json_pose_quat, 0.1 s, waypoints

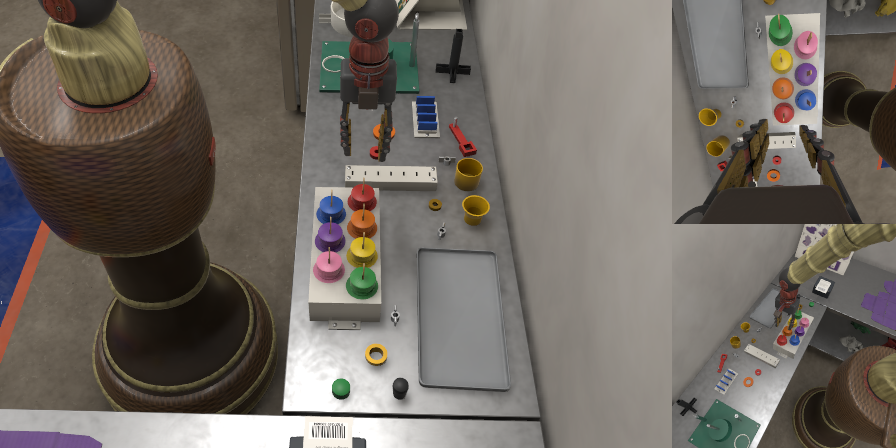R 513 -97 229, 0 0 -100, -100 1 0, 50. Camera 474 -974 1093, -1 62 -78, 100 1 0
{"arm": {"position": [0.513, -0.097, 0.229], "rotation": [0.001, 0.703, -0.711, -0.002], "gripper": 0.050}}

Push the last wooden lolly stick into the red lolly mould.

{"done": true}
